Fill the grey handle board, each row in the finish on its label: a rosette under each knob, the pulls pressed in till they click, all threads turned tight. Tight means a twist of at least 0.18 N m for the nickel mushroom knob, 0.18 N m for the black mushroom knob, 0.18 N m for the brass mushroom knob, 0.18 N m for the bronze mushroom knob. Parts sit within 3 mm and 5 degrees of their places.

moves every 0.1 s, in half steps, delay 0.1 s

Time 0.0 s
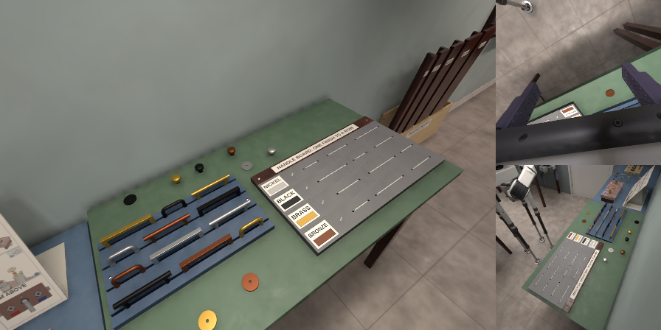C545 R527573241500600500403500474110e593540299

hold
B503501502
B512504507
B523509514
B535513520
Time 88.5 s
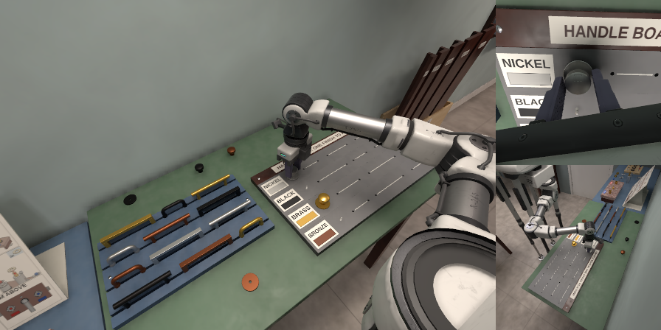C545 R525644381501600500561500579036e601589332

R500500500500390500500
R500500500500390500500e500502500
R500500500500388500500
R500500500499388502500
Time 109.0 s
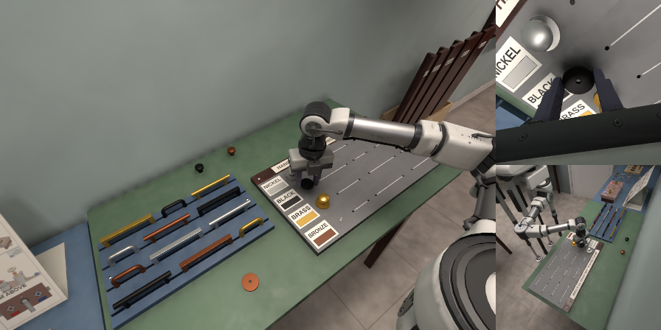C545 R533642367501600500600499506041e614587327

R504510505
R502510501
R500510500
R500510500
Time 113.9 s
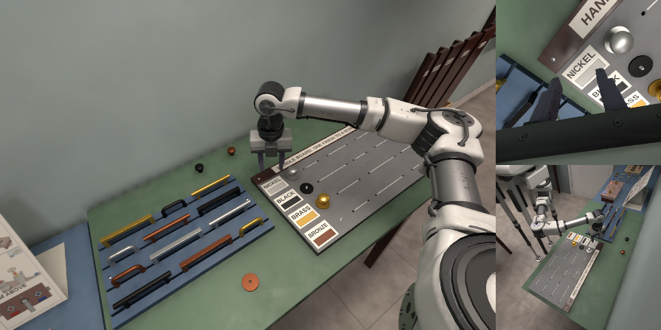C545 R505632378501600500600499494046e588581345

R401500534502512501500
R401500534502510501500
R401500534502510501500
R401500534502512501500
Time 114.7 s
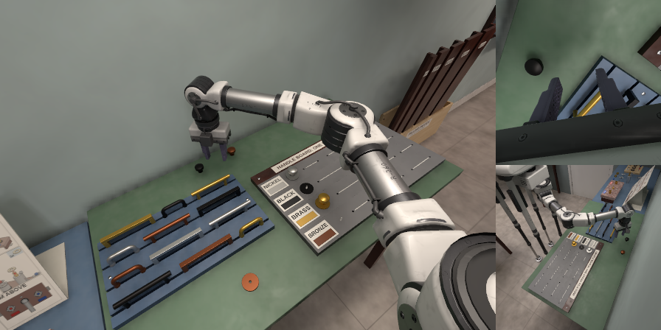C545 R462632393501600501597499478046e542579352

R430542526500512500500
R458544516502510501500
R483536507502506501500
R500520504
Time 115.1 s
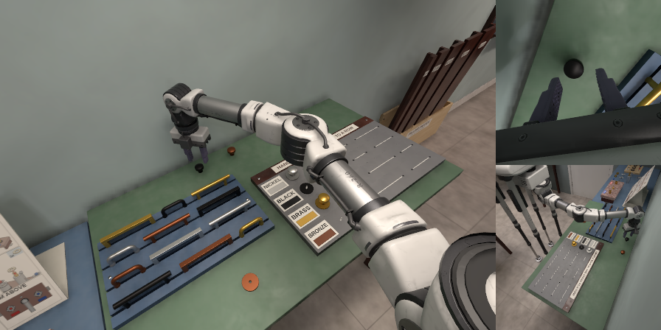C545 R447639398501600501595499470046e522582348

R503508504
hold
hold
R497510501
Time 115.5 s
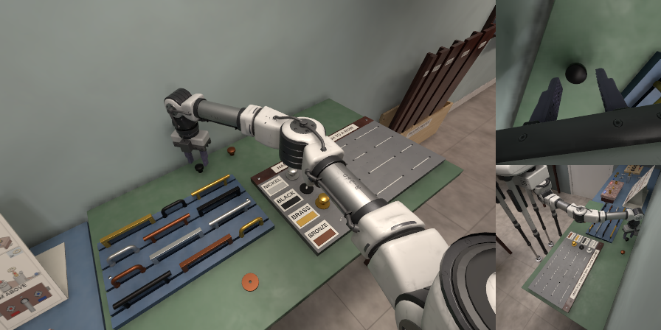C545 R447642398501600501595500469046e521583347

R495522502502500501500
R496530500
R498532499
R500526500
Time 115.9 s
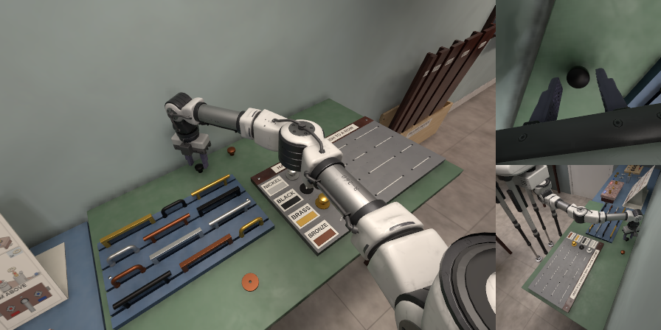C545 R446646399500600502595500469046e521585347

R499516502
R499508502
hold
hold
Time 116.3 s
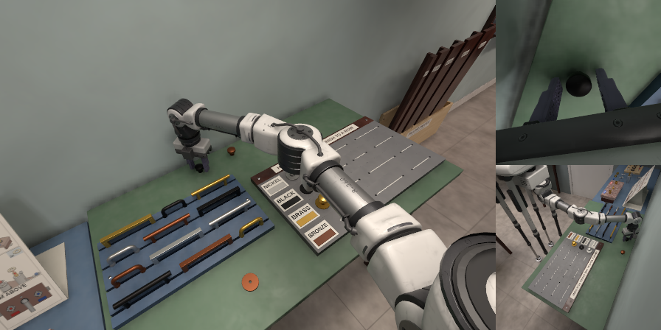C545 R446650399500600502595500469046e520587347

R501500498500500500460
R501500498500500500460
R500500500500500500460
hold
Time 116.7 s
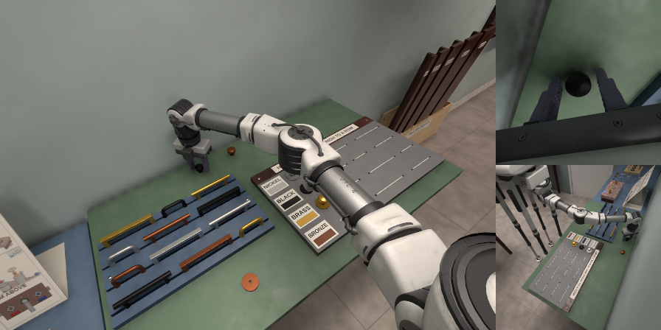C545 R446650399500600502595500469046e521587347

R500500500500500500463
hold
hold
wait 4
R500494500
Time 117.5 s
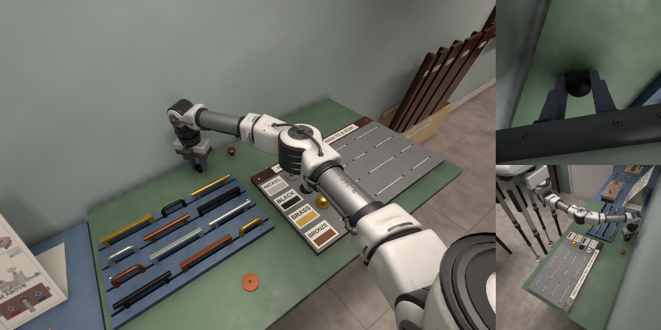C545 R446650399500600502595500469030e521587347

R500488500
R500480500
R500474500
R503466499
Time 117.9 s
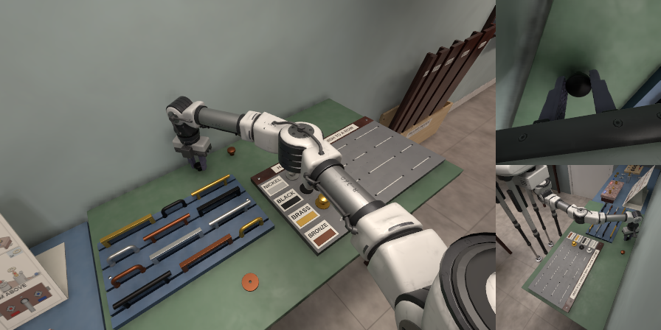C545 R446647399500600502595500469030e521586347

R505462498
R514458496
R520456492
R528460490
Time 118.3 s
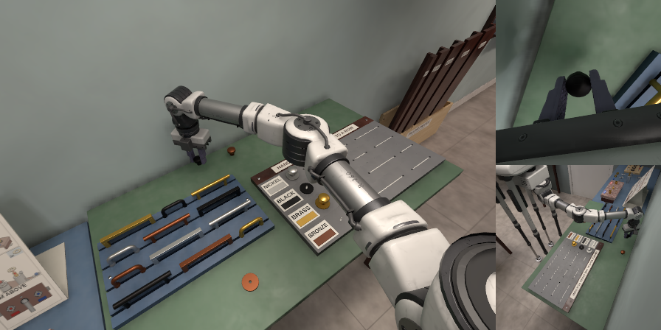C545 R448638398500600502595500468030e523582348

R535466489500496500500
R541472487500472500500
R544480485501448498500
R547486484499436497500
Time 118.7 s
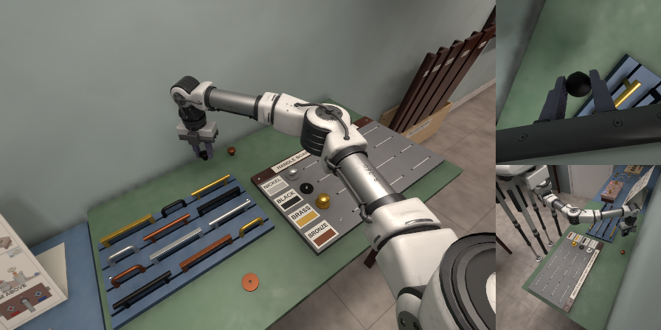C545 R455632395500600502598500482030e534578351

R549490485498434499500e554504508
R549494485500434500500
R549498485500434500500
R547500484498434499500
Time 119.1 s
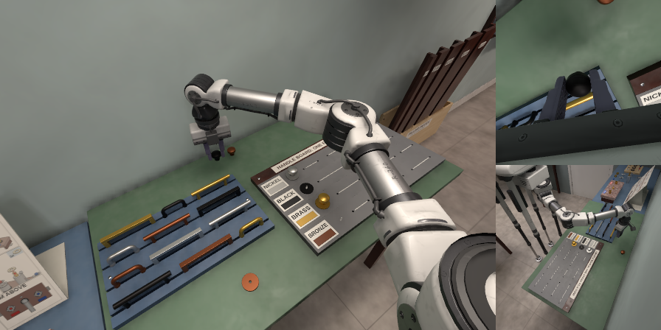C545 R466630392500600502595499531030e546578352

R548500482498434499500
R548500482500434500500
R549500485500434500500
R549500485501434498500
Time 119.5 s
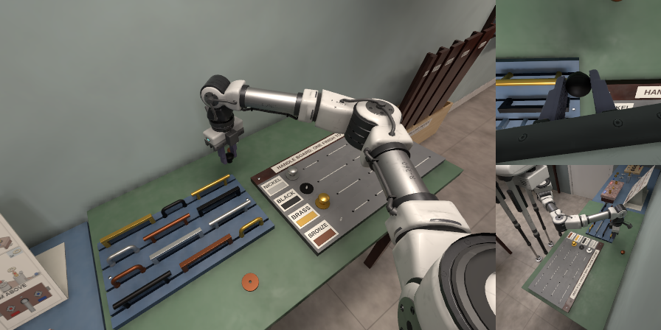C545 R476630388500600502568499573030e558578352

R549500485501436498500
R550500483498436499500
R548500482498434499500
R547500484498434499500
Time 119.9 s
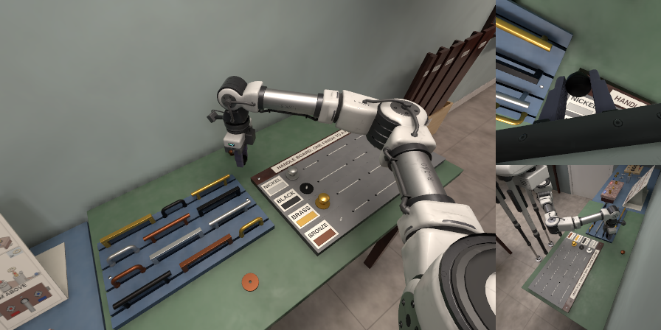C545 R487630384500600501526499597030e570579351

R549500485500434500500
R550500483500434500500
R548500482501434498500
R547500484499434497500
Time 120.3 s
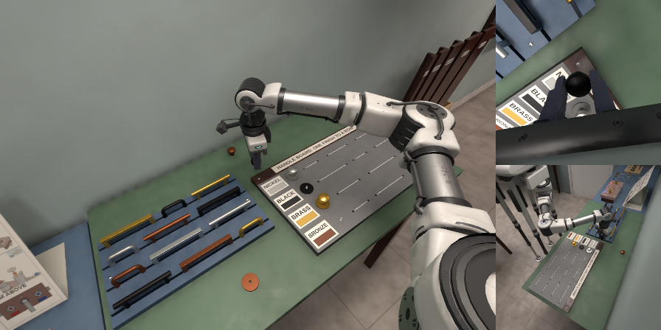C545 R497630380500600502476499597030e580579348

R549500485498434499500
R549500485498434499500e543510482
R549498485500434500500e544512480
R547498484500434500500
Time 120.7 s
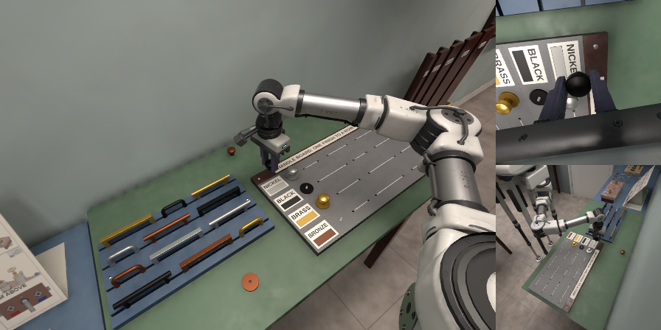C545 R508630377501600501432500574030e590580344

R548502482501434498500
R548502482501434498500
R549502485498434499500
R549504485498434499500
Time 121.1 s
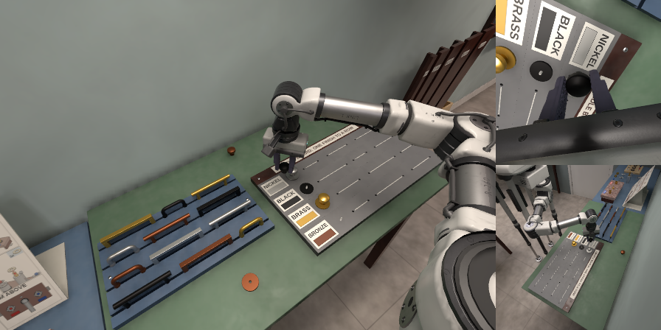C545 R518631373501600501405500533030e600581339

R547506484500434500500
R545510483500434500500
R541514486499434497500
R535518489499434497500
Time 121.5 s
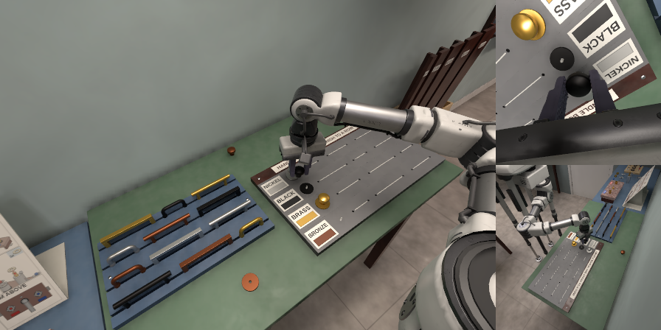C545 R528633369500600501401501484030e609583332

R527522492500434500500e522520480
R516524495500436500500
R506522497498438499500
R503518499498448499500
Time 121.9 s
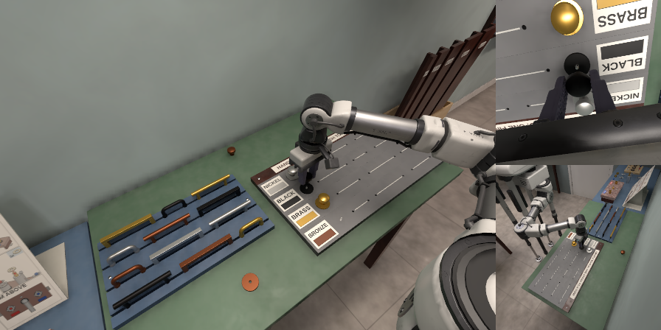C545 R533637367501600501421501439030e614586328

R502512501500462500500
R500506500502480501500
hold
hold
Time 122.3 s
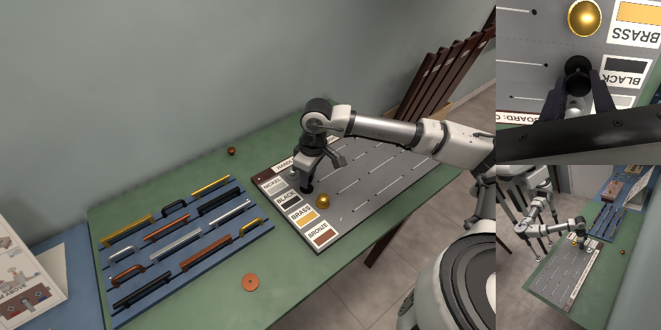C545 R533640367501600501437501422030e614587327

hold
R501502498498500499500
R504506497
R504508497
R503508499
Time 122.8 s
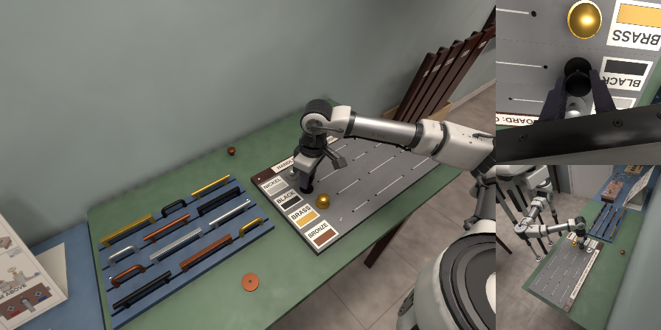C545 R534641367501600500437501422030e614587327

R500510500
R500510500
R500506500
R500506500
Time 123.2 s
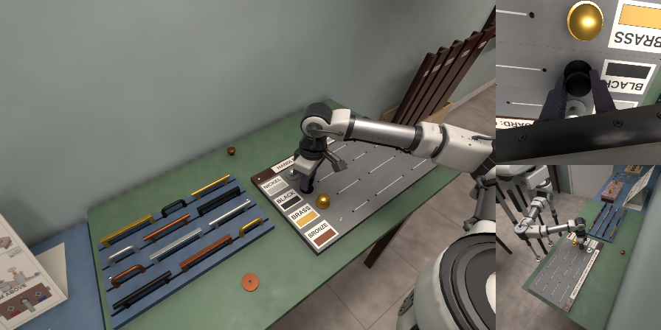C545 R534643367501600500437501422030e615588327

hold
R500502500
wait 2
R500500500500544500500
R500500500500590500504e497510501
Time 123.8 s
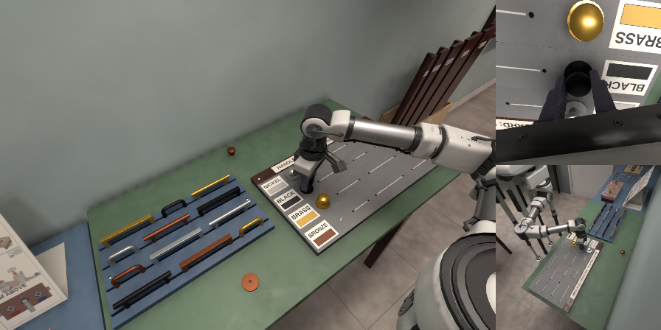C545 R534643367501600500437501422030e615589327

R500500500500608500500
R500500500500610500500
R500500500501610498500e500510500
R502500501501610498500
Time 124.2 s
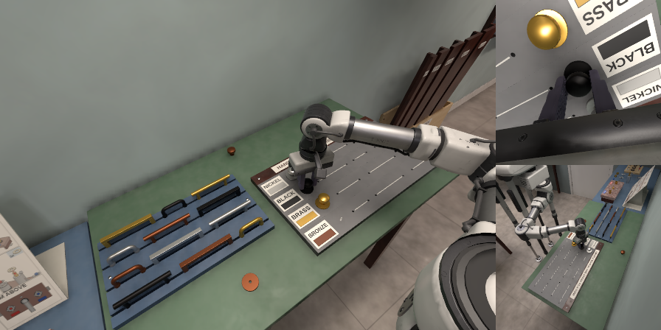C545 R534643367501600500401501484030e614590327

R502500501501610498500
R503500499501610498500e501512498
R503500499501610498500
R503500499501610498500
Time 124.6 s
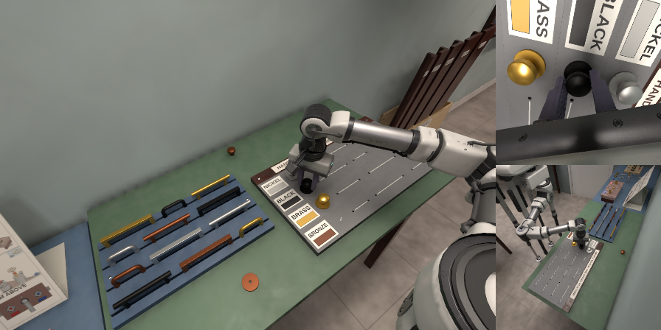C545 R534643367501600500421501562030e614593327

R504500500501610498500e498514499
R504500500500610500500
R504500500500610500500e506490497
R504500497501610498500e507472499
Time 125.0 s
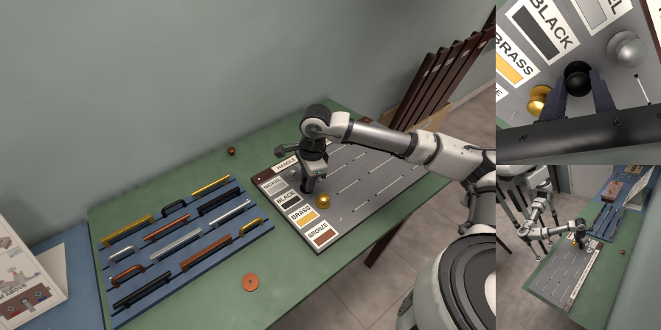C545 R533644367501600500492500600030e614596327

R504500497501610498500
R504500497501608498500
R504500497501608498500
R504500497501610498500
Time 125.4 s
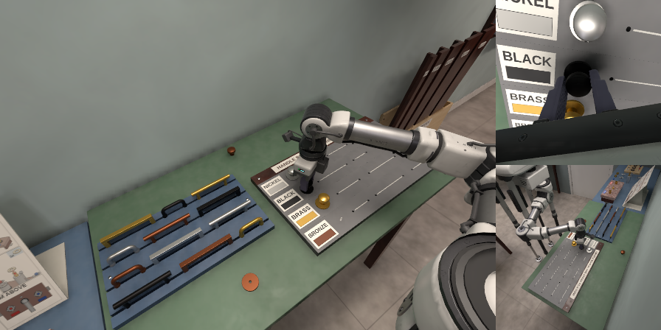C545 R534644367501600500567499574030e614593327

R504500497501610498500e498514499
R505500496499610497500
R505500496498610499500
R502500496498610499500e501476503
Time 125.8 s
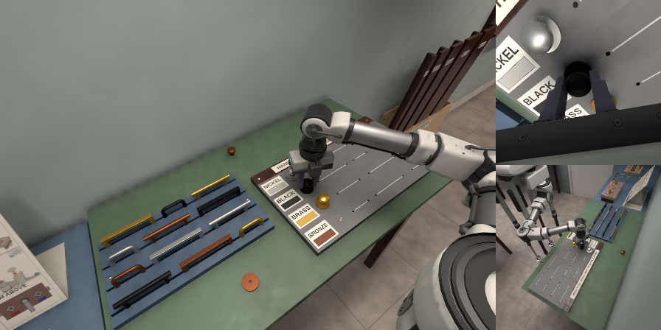C545 R534644367501600501600499501030e614595326

R502500496498608499500
R502500496500608500500
R502500496500610500500
R502500496500610500500
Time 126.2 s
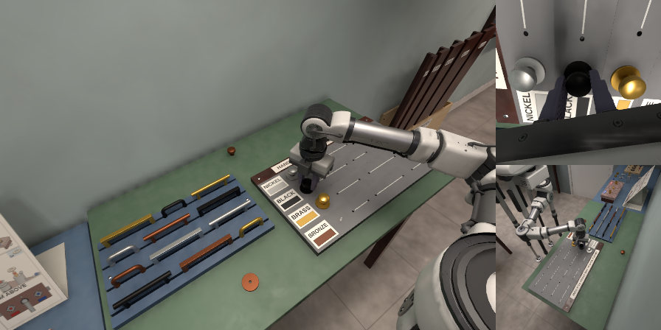C545 R534644367501600501569500428030e614593326

R502500496500610500500
R501500498500594500510
R501500498500518500506e497506501
R501500498500436500500
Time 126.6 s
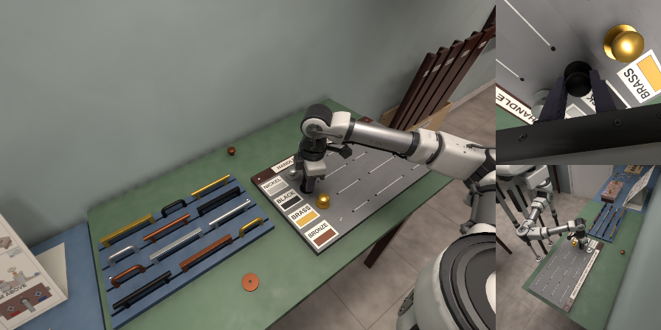C545 R534644367501600500499500400030e614594326

R501500498498396499500
R501500498498386499500
R498500499500386500500
R498500499500388500500
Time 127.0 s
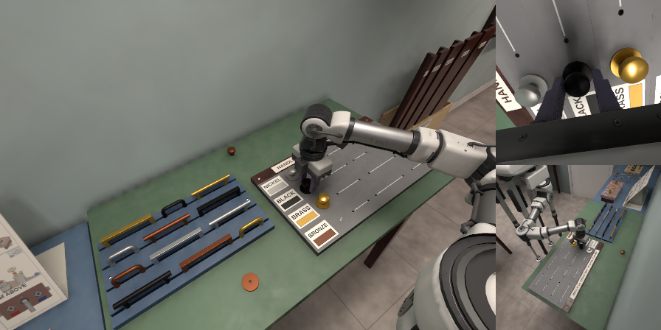C545 R534644367502600500558499418036e614592327

R500500500500390500500e500496500
R500500500500390500500
R500500500500388500500
R500500500500388500500
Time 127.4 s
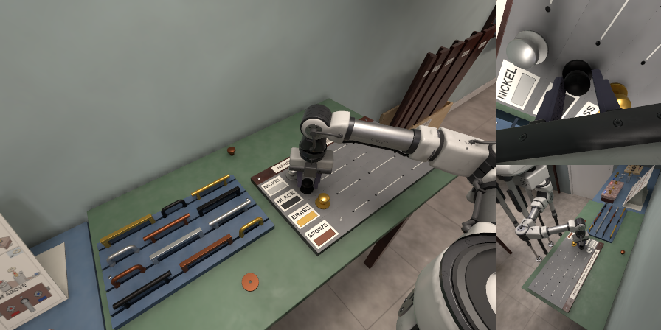C545 R534644367502600500599499488036e614591327

R500500500497388501500
R500500500498388499500
R500500500500390500500e500498500
R500500500500390500500
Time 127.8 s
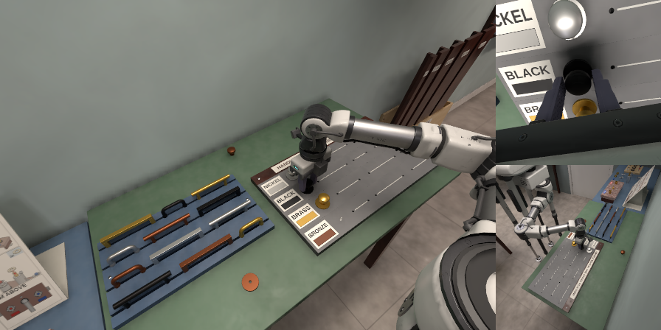C545 R534644367502600500575499566036e615588327

R500500500500388500500
R500500500498388499500
R500500500497388501500
R499500502499388502500e497500501
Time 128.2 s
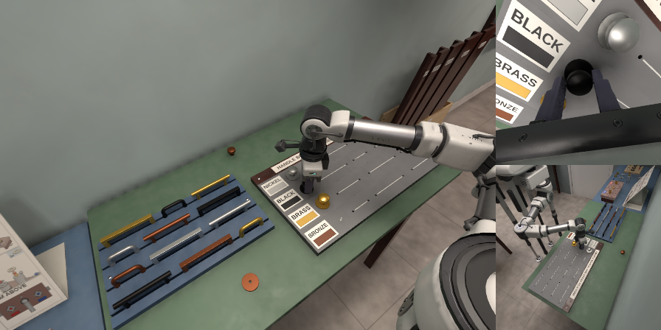C545 R534644367502600500502500600036e615587327

R500500500500390500500
R500500500500390500500
R500500500500388500500
R500500500498388499500e499496502
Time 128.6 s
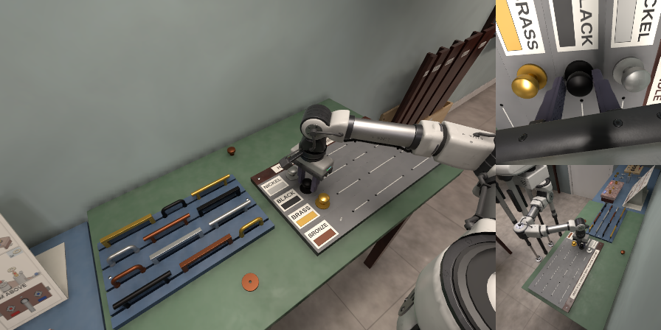C545 R534644367501600500428501569036e615586327

R500500500498388499500
R500500500500390500500
R500498500500390500500
R500500500498388499500
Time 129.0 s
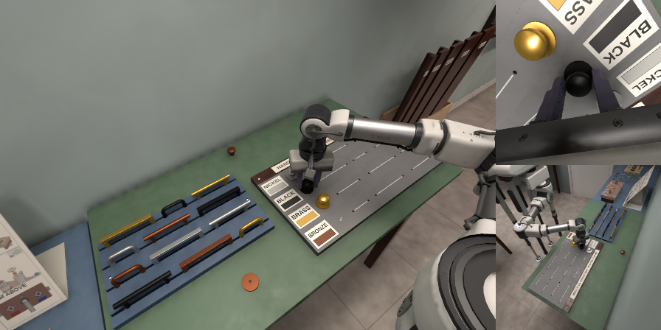C545 R534644367501600500400501493036e615584327

R500500500498388499500
R500500500499396502500e501504498
R500500500500436500500
R500500500500476500500
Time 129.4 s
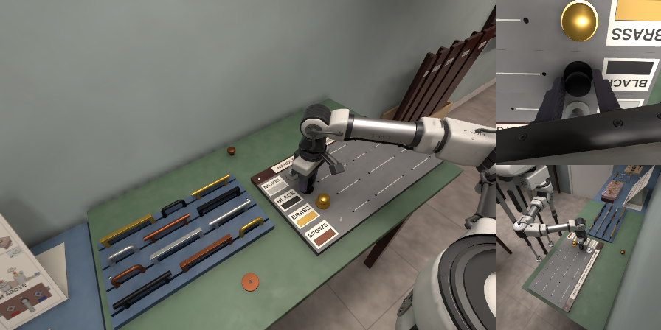C545 R534643367501600500437501422036e615584327

hold
hold
R500500500500548500483
R500500500500594500487
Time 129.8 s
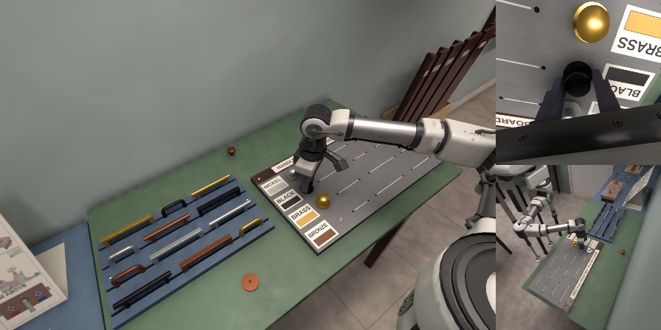C545 R534644367501600500446501416036e615584327

R500500500500610500500e500504500
R502500501501612498500
R502500501501612498500e500510500
R500500500502612501500
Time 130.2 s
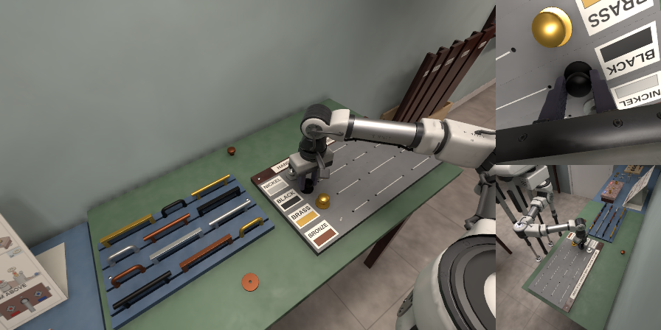C545 R534644367501600500403501476031e615584327

R502500501502612501500
R502500501500612500500
R502500501500612500500
R503500499501612498500e500508500
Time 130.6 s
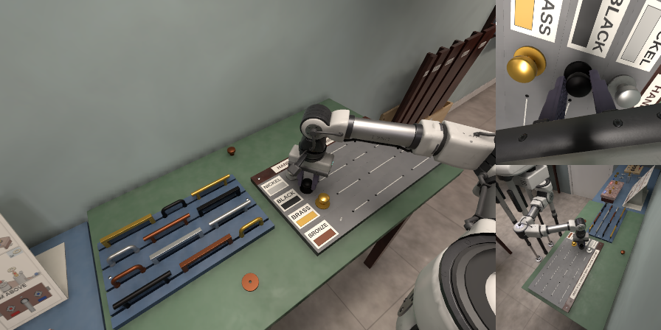C545 R534644367501600500417501556030e615585327

R503500499501612498500
R504500500500610500500
R505500498500610500500
R505500498501608498500e501508498
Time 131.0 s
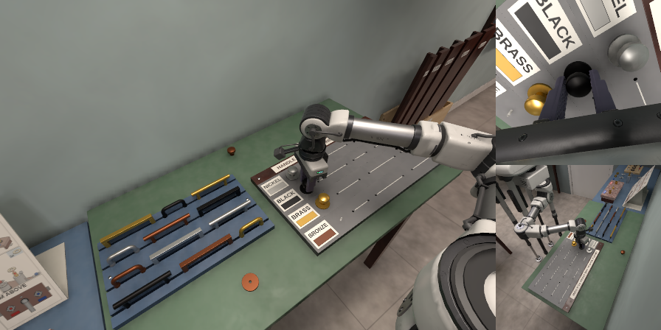C545 R534644367501600500486500599030e614587327

R505500498501582498500
R504500497501552498500
R505500496499540497500
R505500496499538497500
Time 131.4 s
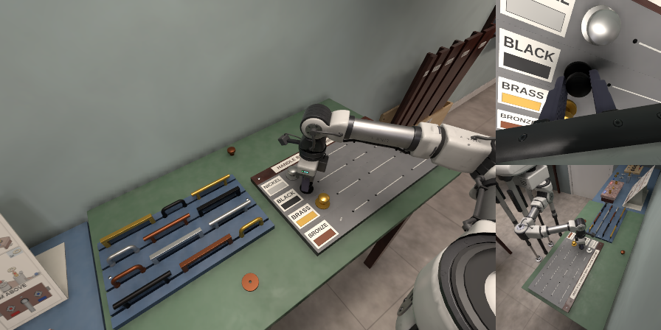C545 R534644367500600500545499589030e615588327

R505500496499536497500
R505500496499540497500
R505498496501568498500
R505498496501596498500e501510498
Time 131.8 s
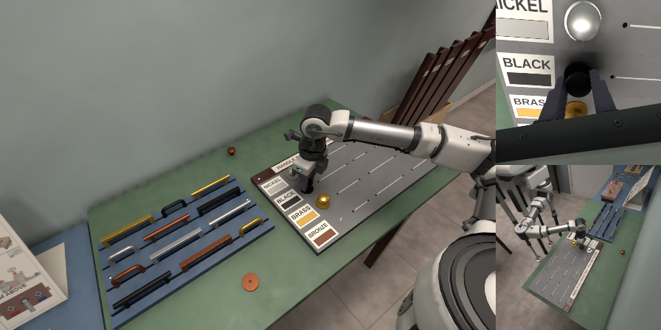C545 R534644367501600500569499572030e614588327

R505498496499608497500
R503498495498610499500
R503498495498612499500
R503498495498612499500e497508501
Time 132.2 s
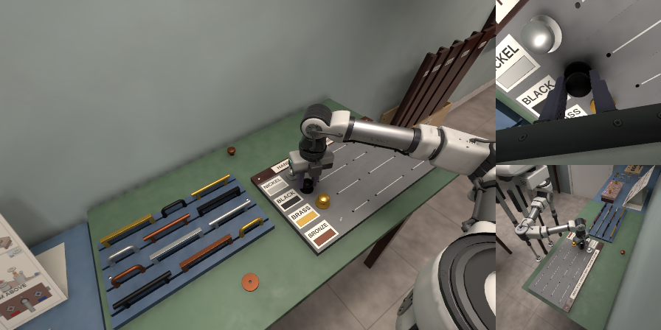C545 R534644368501600501600499504030e615590327

R503498495500610500500
R501498494500610500500
R500498496500612500500e501514498
R500498496500612500500
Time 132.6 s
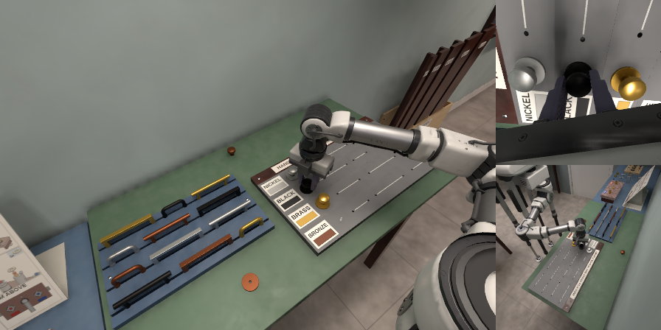C545 R534644367501600501570500429030e614591327

R500498496500610500500
R499498497500596500510
R499498497500520500506
R499498497500436500500
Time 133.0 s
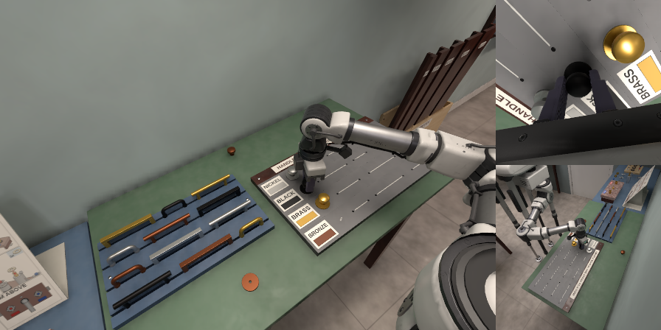C545 R534644367502600500498500400030e614594327

R499498497499394502500e504496497
R500500500499388502500
R500500500500388500500
R500500500500388500500
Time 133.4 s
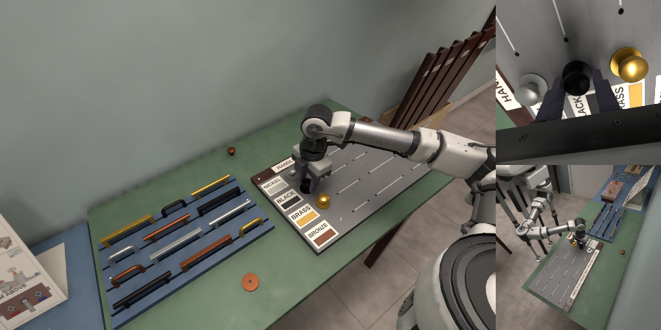C545 R534644367501600500557499418036e614593326

R500500500500388500500
R500500500500390500500
R500500500500390500500e500498500
R500500500500388500500
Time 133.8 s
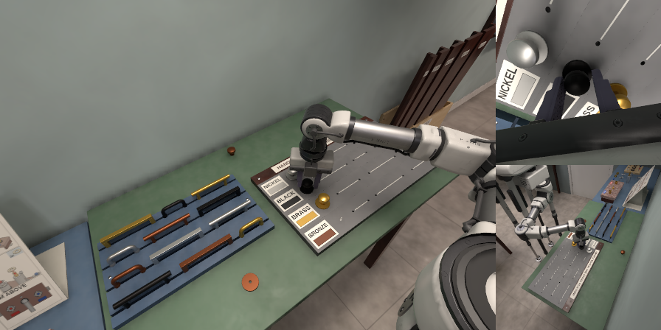C545 R534644367501600500599499487036e615590327

R500500500498388499500
R500500500498388499500
R500500500500388500500
R500500500500390500500
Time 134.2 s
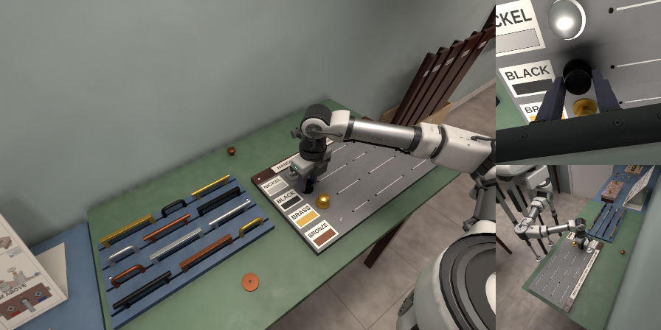C545 R534644367502600500576499565036e614588327

R500500500500390500500e500496500
R499500502499388502500
R500500500497388501500
R500500500498390499500
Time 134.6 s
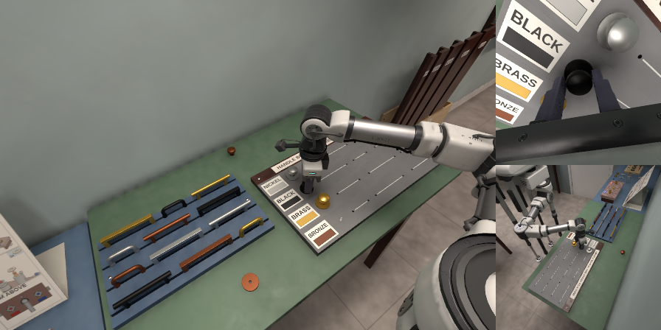C545 R534644367501600500503500600036e615587327

R500500500500388500500
R500500500500388500500e500498500
R500500500500390500500
R500500500500390500500
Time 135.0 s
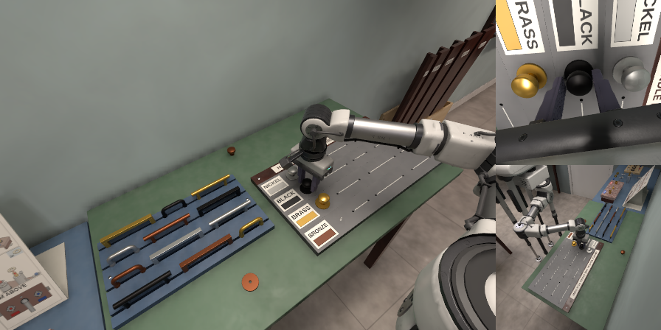C545 R534644367502600500428501569036e615585327

R500500500498388499500
R500500500498388499500
R500500500500388500500e497502501
R500500500500388500500
